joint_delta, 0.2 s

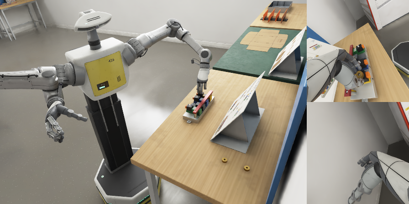R joints -49 114 64 144 -151 70 -11, 529 -323 428, 85 42 -31, 48 -86 17, 104, tips 9 -10 133, 25 112 135, 7 113 135, -11 113 131. L joints -52 87 19 101 -48 48 95, 333 534 94, -1 0 -100, -60 80 1, 27, tips 15 -29 135, 26 -72 135, 6 -73 135, -11 -44 71. Torso joints 800. Base. Camera 1237 -404 935, -70 43 -57, 59 80 -11

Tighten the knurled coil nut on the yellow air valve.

R501500501498503499498500 L450443572560371394764488t501488497i499506499m500505498r500500499 T499
